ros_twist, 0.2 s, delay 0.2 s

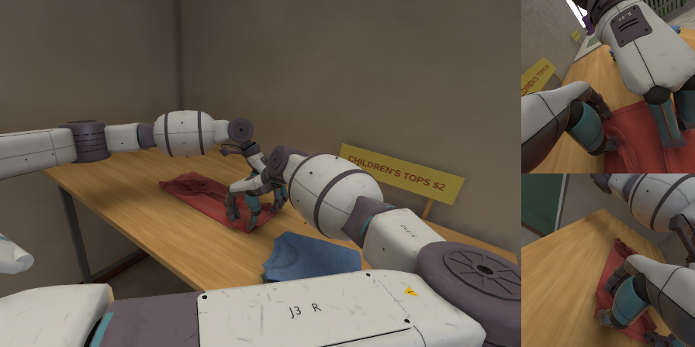R 717 -133 830, 1 2 -100, 20 98 2, 43, tips 21 26 153, 30 90 155, 6 90 155. L 838 -147 827, -1 -1 -100, -7 100 -1, 43, tips 21 -26 153, 29 -90 155, 6 -90 154. Base. Camera 126 -459 1321, 81 38 -44, 47 -88 9

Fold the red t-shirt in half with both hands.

right_twist: {linear: {x: -0.001, y: 0.000, z: -0.015}, angular: {x: 0.00, y: 0.00, z: 0.00}}
right_gripper: {position: 0.043}
right_thumb: {thumb_x: 0.000, thumb_y: 0.000, thumb_z: 0.000}
right_index: {index_x: 0.000, index_y: 0.000, index_z: 0.000}
right_middle: {middle_x: 0.000, middle_y: 0.000, middle_z: 0.000}
left_twist: {linear: {x: 0.000, y: 0.001, z: -0.013}, angular: {x: 0.00, y: 0.00, z: 0.00}}
left_gripper: {position: 0.043}
left_thumb: {thumb_x: 0.000, thumb_y: 0.000, thumb_z: 0.000}
left_index: {index_x: 0.000, index_y: 0.000, index_z: 0.000}
left_middle: {middle_x: 0.000, middle_y: 0.000, middle_z: 0.000}
cmd_vel: {linear: {x: 0.000, y: 0.000}, angular: {z: 0.00}}
